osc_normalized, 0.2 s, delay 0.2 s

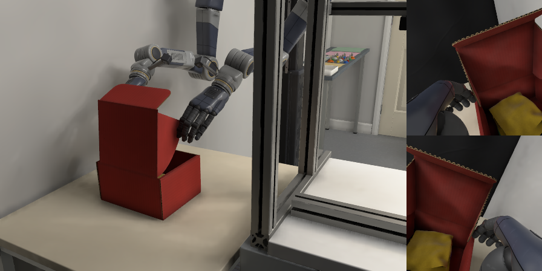R 583 -194 188, 24 31 -92, 97 -15 21, 74, tips 15 2 124, 22 91 126, 4 92 125, -13 92 121, -27 92 108. L 590 -1 188, 22 -31 -92, -97 -8 -21, 75, tips 15 -1 124, 21 -91 125, 4 -92 125, -12 -92 122, -27 -90 109. Base. Camera 1452 559 549, -81 -49 -34, -51 86 -3

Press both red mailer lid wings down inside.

[-0.023, -0.005, -0.042, 0.015, 0.001, 0.014, -0.54, 0.000, 0.000, 0.000, 0.000, 0.000, 0.000, 0.000, 0.000, 0.000, 0.000, 0.000, 0.000, 0.000, 0.000, 0.000, -0.022, 0.006, -0.047, 0.000, 0.000, 0.000, -0.57, 0.000, 0.000, 0.000, 0.000, 0.000, 0.000, 0.000, 0.000, 0.000, 0.000, 0.000, 0.000, 0.000, 0.000, 0.000, 0.000, 0.000, 0.000]
